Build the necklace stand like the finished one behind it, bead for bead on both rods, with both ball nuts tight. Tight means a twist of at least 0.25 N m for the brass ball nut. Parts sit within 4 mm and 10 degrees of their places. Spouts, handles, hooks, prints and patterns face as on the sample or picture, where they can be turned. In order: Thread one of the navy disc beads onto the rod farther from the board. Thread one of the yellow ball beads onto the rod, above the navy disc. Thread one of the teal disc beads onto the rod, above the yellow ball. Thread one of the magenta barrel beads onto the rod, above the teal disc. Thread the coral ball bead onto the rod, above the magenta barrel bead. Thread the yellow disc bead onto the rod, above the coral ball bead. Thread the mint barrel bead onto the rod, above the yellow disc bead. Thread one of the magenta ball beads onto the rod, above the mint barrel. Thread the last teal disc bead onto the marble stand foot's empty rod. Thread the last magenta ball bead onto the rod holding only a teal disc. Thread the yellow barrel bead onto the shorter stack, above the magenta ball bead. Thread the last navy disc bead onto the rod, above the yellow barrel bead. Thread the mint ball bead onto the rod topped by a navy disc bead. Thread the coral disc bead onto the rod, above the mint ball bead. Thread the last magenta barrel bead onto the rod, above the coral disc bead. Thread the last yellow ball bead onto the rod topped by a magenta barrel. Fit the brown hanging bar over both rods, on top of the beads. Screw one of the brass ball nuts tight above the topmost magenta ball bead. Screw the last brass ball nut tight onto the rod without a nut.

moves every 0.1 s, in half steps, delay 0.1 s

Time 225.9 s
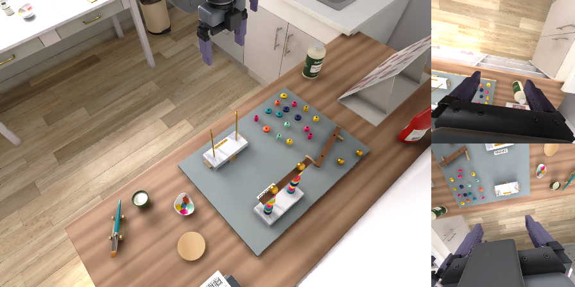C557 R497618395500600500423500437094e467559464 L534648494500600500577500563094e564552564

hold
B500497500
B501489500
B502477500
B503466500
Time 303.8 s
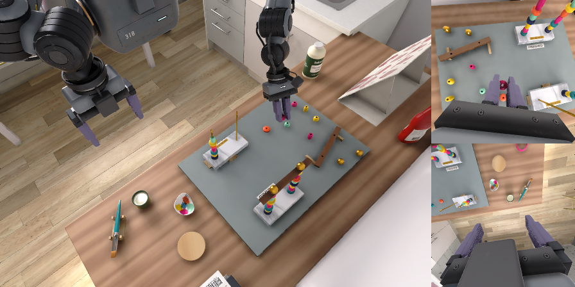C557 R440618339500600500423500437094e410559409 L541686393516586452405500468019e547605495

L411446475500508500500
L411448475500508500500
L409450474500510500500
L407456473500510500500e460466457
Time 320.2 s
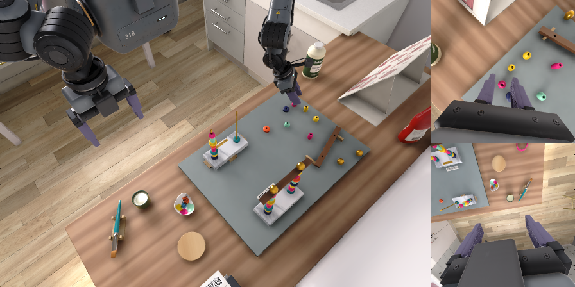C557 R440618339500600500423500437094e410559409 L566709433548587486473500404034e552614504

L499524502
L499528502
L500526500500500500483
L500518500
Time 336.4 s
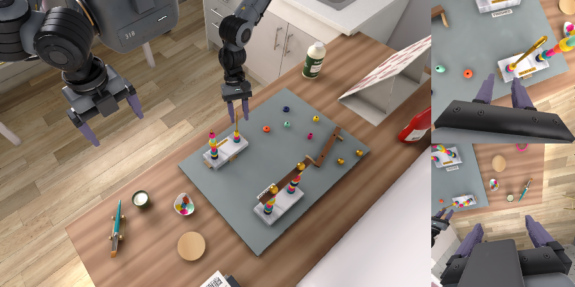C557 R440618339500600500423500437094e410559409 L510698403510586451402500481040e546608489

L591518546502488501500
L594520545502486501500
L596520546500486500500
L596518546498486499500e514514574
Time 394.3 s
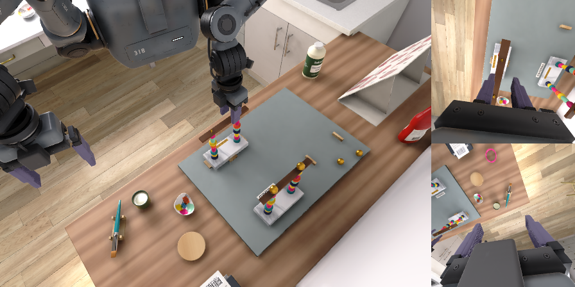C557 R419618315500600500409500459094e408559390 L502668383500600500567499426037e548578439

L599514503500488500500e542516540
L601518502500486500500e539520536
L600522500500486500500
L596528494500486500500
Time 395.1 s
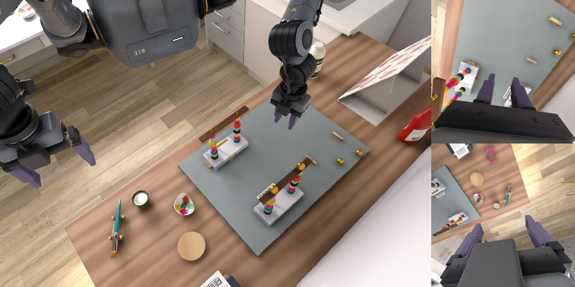C557 R419618315500600500409500459094e408559390 L544679382500600500580501441037e563588451

L585550475498486499500e516546483
L585552474501486498500e514552478
L585552474501486498500
L584552473498486499500e505550474
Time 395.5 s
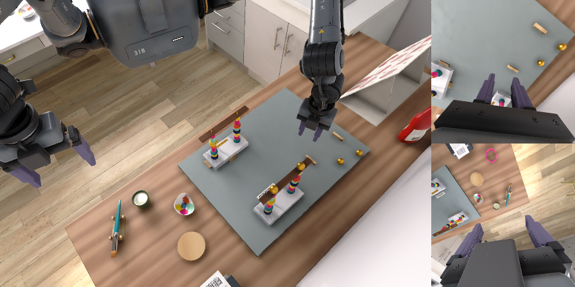C557 R419618315500600500409500459094e408559390 L564690377500600500586500450037e565597447

L583552475498486499500e502554470
L580550476498488499500e496554463
L572546474498488499500e490554458
L557536479498490499500e486546461
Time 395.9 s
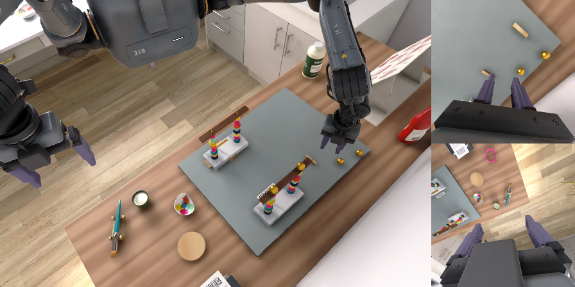C557 R419618315500600500409500459094e408559390 L582701371500600500591500459037e565608440

L541526485499492497500
L524516491
L511512494500498500500
L503510497
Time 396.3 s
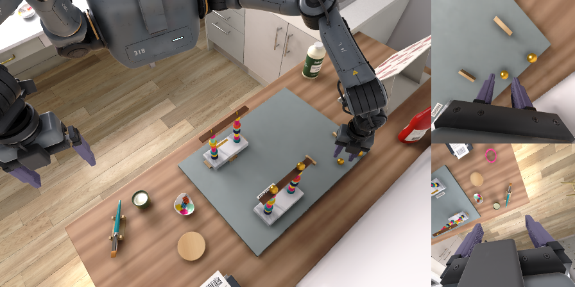C557 R419618315500600500409500459094e408559390 L592707368500600500593500464037e563616434

L501508498
L500506500
L500504500
hold
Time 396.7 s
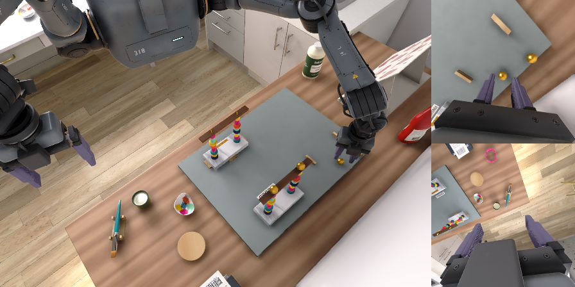C557 R419618315500600500409500459094e408559390 L593709368500600500594500465037e562617433

hold
hold
L498504499
L498508499
L500518500e501516498
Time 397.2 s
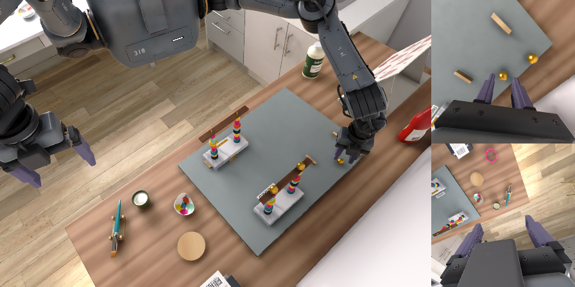C557 R419618315500600500409500459094e408559390 L592710368500600500594500465037e562618433

L500528500e504524500
L499532502
L500530500500500500463
L500520500
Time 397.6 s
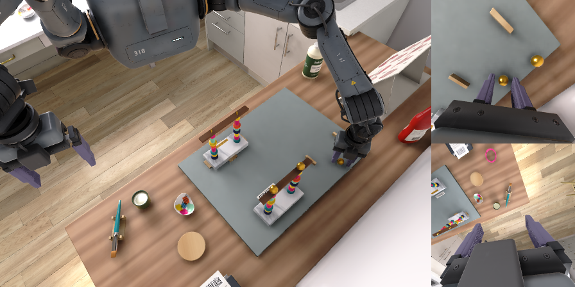C557 R419618315500600500409500459094e408560390 L592716368500600500594500465037e562622432

L500512500
hold
hold
hold
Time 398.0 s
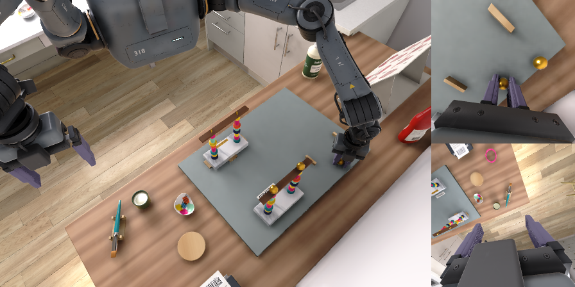C557 R419618315500600500409500459094e408560390 L592718368500600500594500465021e562624432

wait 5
L500498500
hold
hold
hold
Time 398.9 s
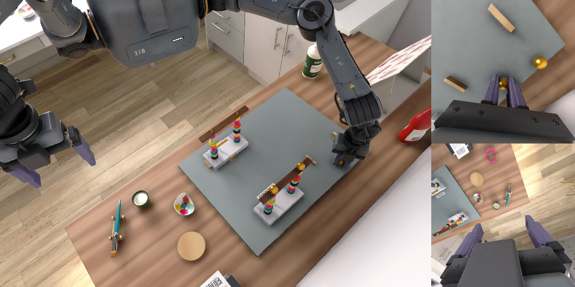C557 R419618315500600500409500459094e408560390 L592718368500600500594500465021e562624432

L500496500
L500490500
L500472500
L496452500
L481432505500498500500
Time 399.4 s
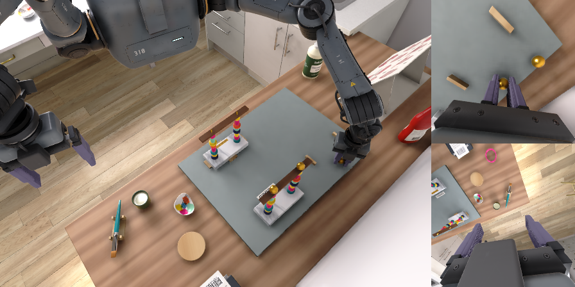C557 R419618315500600500409500459094e408560390 L592715368500600500594500465021e562622432

L459422509500496500500
L435426514500494500500
L419436517502492501500e514454539
L413440519502490501500e504446530
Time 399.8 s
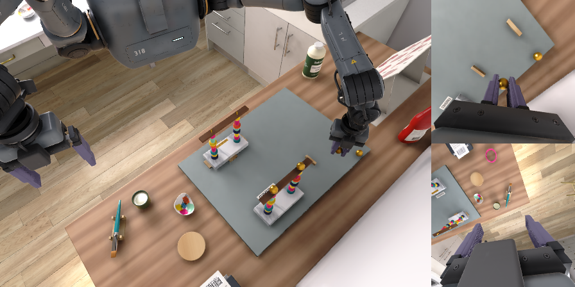C557 R419618315500600500409500459094e408559390 L584699369501600499595499467021e566612439

L412438517501490503500e497442527
L411440519501490503500e492444523
L411440520502488501500e488446519
L411440519502488501500e483444514
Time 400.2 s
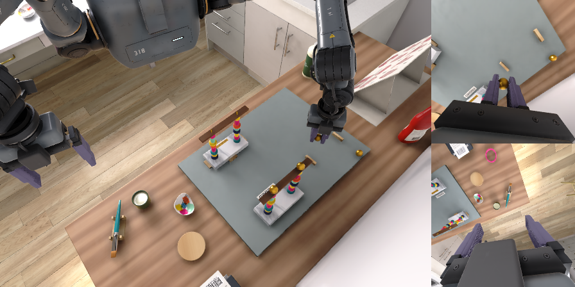C557 R419618315500600500409500459094e408559390 L565686373501600499597499474021e566600446

L411440519501490503500e476440511
L408442517501490503500e473444508
L407448514500490500500e468446504
L402456510500490500500e466456494
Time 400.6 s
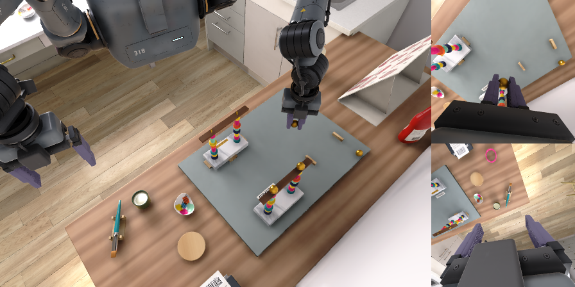C557 R419618315500600500409500459094e408559390 L545673378500600499598500483021e561588449

L400464505501488503500e468470484
L396472499501488503500e461470474
L393480495502490501500e452466471
L393492491500490500500e451476462
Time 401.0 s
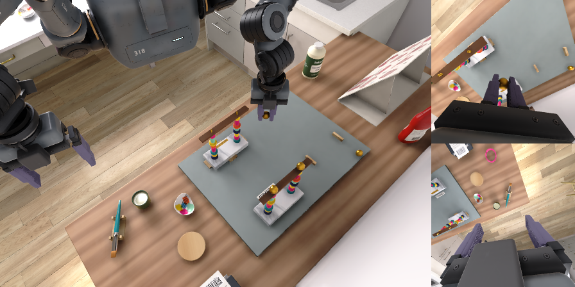C557 R419618315500600500409500459094e408559390 L523664379500600500600500491021e553579446

L394498487500490500500e454490454
L397502486499490502500e453498452
L403502487499490502500e454500456
L421502490500492500500
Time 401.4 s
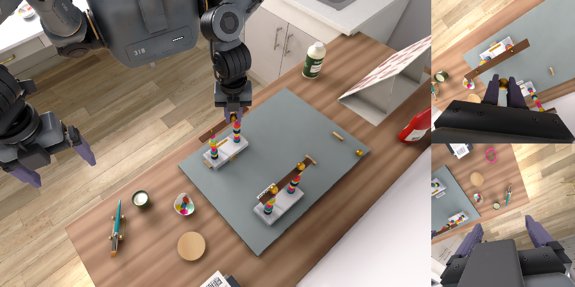C557 R419618315500600500409500459094e408559390 L499663377501600500600499499021e542576436

L442502493500494500500
L467500495
L486500498
hold
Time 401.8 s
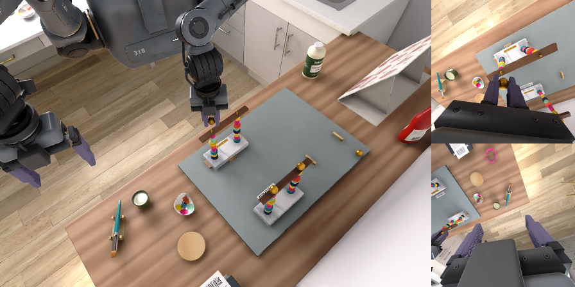C557 R419618315500600500409500459094e408559390 L486664375501600500600499504021e535576430

L498500499
hold
hold
hold
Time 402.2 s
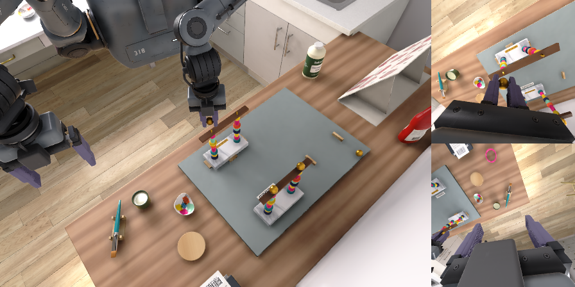C557 R419618315500600500409500459094e408559390 L485664375500600500600500504021e535576429

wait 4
L502514501
L502530501
L501532503
L499526502
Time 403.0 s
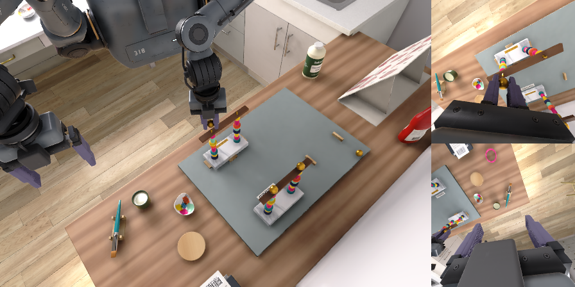C557 R419618315500600500409500459094e408559390 L486668375501600500600499504021e535578428

L500518500
L501514498
L501512498
L500510500e498500499
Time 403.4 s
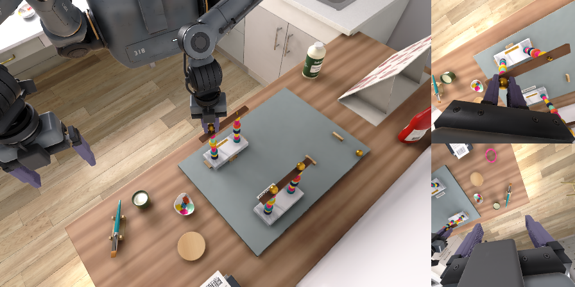C557 R419618315500600500409500459094e408559390 L486672375500600500600500504021e536581427

L500508500
L500506500
hold
hold
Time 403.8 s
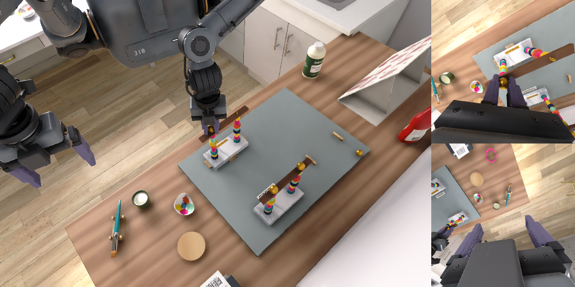C557 R419618315500600500409500459094e408559390 L486674375501600500600499503021e536581426

hold
hold
L500500500499546502500
L500500500499592502500e492482509
L500500500500608500500
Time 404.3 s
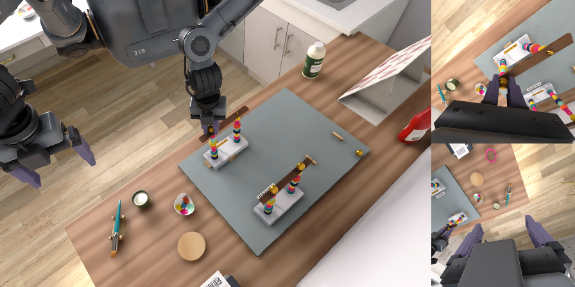C557 R419618315500600500409500459094e408559390 L486674375500600500598499480021e535580426

L500500500500608500500
L502500501500608500500e484478511
L502500501500608500500
L502500501500610500500e480476511
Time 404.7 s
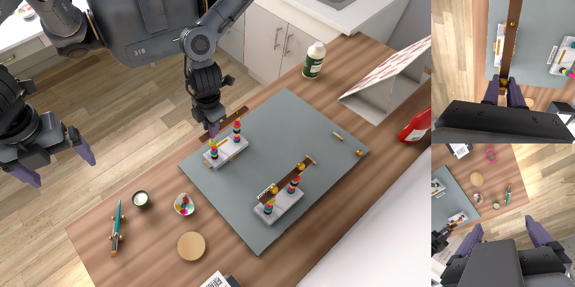C557 R419618315500600500409500459094e408559390 L485674375500600499552499414021e532576428

L502500501500610500500
L502500501500608500500
L500500500500608500500e475476509
L500500500500610500500
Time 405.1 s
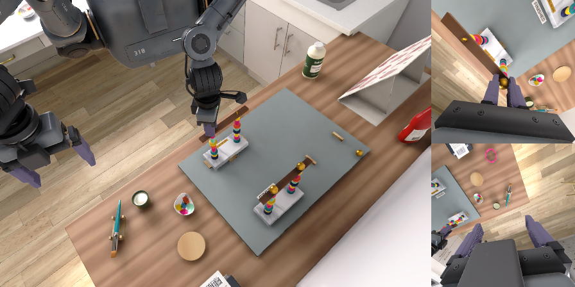C557 R419618315500600500409500459094e408559390 L485674375500600500472499404021e528571431

L500500500500610500500
L501500498500608500500e472480510
L501500498500608500500e479486508
L500500500498610499500e489494504
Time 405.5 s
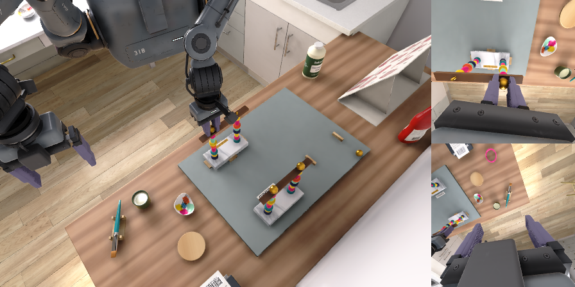C557 R419618315500600500409500459094e408559390 L486674375500600500410500456021e523566433

L500500500498610499500e497498501
L501500498500610500500e498498499
L501500498498608499500e503502499
L501500498498608499500
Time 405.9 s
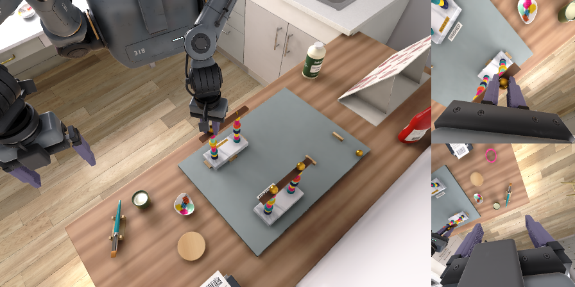C557 R419618315500600500409500459094e408559390 L486674375500600500407500538021e521565433

L501500498498610499500e500500500
L501500498498610499500
L499498497498608499500e502500501
L499498497497608501500e507504499
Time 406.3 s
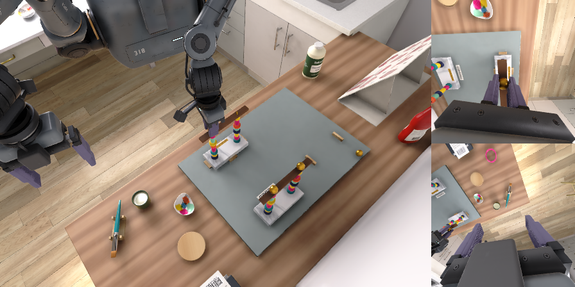C557 R419618315500600500409500459094e408559390 L486674375500600500465500594021e520565433

L501498498499610502500e502500501
L498498499497610501500e499498502
L498498499497610501500e498498504
L501498498499610502500
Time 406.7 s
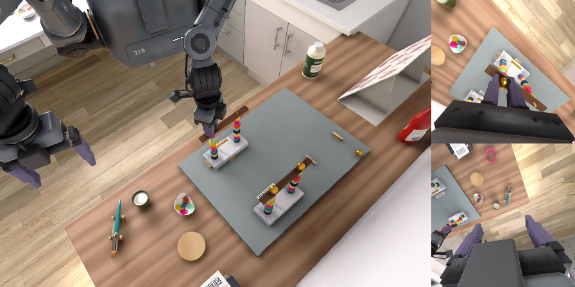C557 R419618315500600500409500459094e408559390 L485674375500600500546500589021e521565433

L501498498499602502500
L500498500497562501500
L500498500498522499500
hold
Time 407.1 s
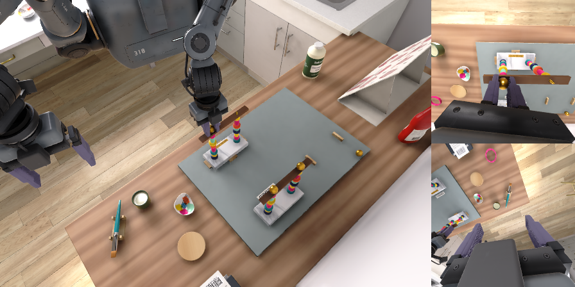C557 R419618315500600500409500459094e408559390 L485674375500600500588500548021e517563434

hold
L500498500499498502510
hold
hold
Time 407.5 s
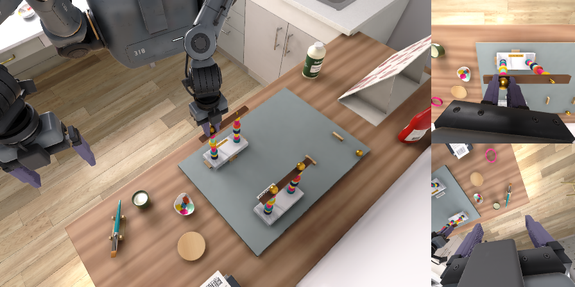C557 R419618315500600500409500459094e408559390 L485674375500600500588500548021e517563434

hold
hold
L500500500
L500502500500494500500
